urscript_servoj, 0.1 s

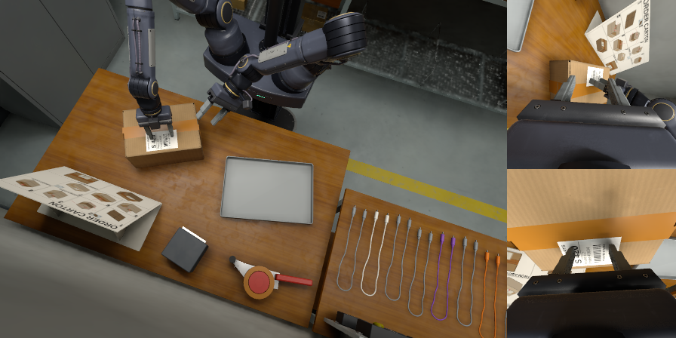R joints 1 35 0 102 -21 31 -21, 517 -195 939, 22 15 -97, -57 82 0, 64. L joints -11 33 33 131 -128 42 11, 428 -41 1044, 71 -37 -60, 36 -53 77, 60. Torso joints 564. Base. Camera 826 261 1937, -32 -9 -94, -42 90 6
servoj([0.0228, 0.6157, -0.0024, 1.7780, -0.3650, 0.5491, -0.3721]) # right
rq_move(106) # right
servoj([-0.1975, 0.5709, 0.5707, 2.2941, -2.2323, 0.7317, 0.1839]) # left
rq_move(115) # left
set_torso([0.564])
set_base([0.000, 0.000, 0.0000])

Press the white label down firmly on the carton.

servoj([0.0256, 0.6270, -0.0081, 1.7809, -0.3699, 0.5377, -0.3712]) # right
servoj([-0.1973, 0.5722, 0.5701, 2.2927, -2.2323, 0.7315, 0.1834]) # left
